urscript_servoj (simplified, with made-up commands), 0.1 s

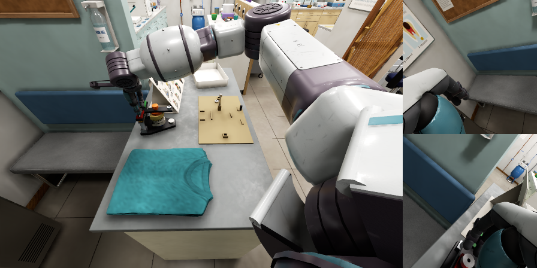R joints 123 50 -110 104 56 -78 95, 785 -288 146, 0 -1 -100, 82 -57 0, 34, tips 21 31 154, 34 86 155, 9 85 154. L joints 106 39 -45 106 61 -110 49, 721 175 466, 0 0 -100, -100 0 0, 119, tips 22 14 152, 30 -130 154, 6 -130 154. Torso joints 486. Base. Head -47 45. Camera 168 -59 572, 48 -51 -71, -73 -68 0
right: servoj([2.1545, 0.8758, -1.9234, 1.8189, 0.9817, -1.3675, 1.6602])
right: rq_move(183)
right: set_thumb([0.021, 0.031, 0.154])
right: set_index([0.034, 0.086, 0.155])
right: set_middle([0.009, 0.085, 0.154])
left: servoj([1.8505, 0.6729, -0.7831, 1.8480, 1.0589, -1.9283, 0.8468])
left: rq_move(0)
left: set_thumb([0.022, 0.014, 0.152])
left: set_index([0.030, -0.130, 0.154])
left: set_middle([0.006, -0.130, 0.154])
set_torso([0.486])
set_base([0.000, 0.000, 0.0000])
set_head([-0.8175, 0.7936])

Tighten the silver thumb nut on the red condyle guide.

right: servoj([2.1763, 0.9724, -1.9460, 1.8422, 1.0090, -1.0618, 1.2402])
right: set_thumb([0.022, 0.031, 0.154])
right: set_index([0.034, 0.085, 0.155])
left: servoj([1.8517, 0.6730, -0.7831, 1.8465, 1.0585, -1.9281, 0.8453])
